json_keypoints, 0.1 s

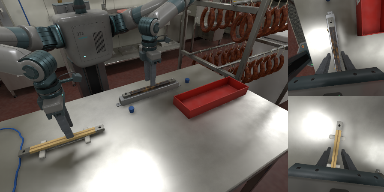R 592 -314 65, 0 0 -100, 97 -24 0, 45. L 543 109 86, 0 0 -100, 98 -18 0, 45. Base. Camera 1088 -312 506, -66 46 -60, 60 80 -4
{"right": {"points": [591.9, -313.5, 185.0, 560.5, -305.8, 64.9, 624.0, -321.8, 65.1]}, "left": {"points": [542.8, 109.7, 206.1, 575.0, 103.7, 86.2, 511.1, 115.2, 86.1]}, "base": [0.0, 0.0, 0.000]}

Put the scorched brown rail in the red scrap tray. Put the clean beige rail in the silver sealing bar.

{"right": {"points": [591.2, -313.4, 168.0, 559.6, -305.8, 47.9, 623.1, -321.7, 48.1]}, "left": {"points": [542.0, 109.7, 189.7, 574.1, 103.7, 69.8, 510.3, 115.3, 69.6]}}
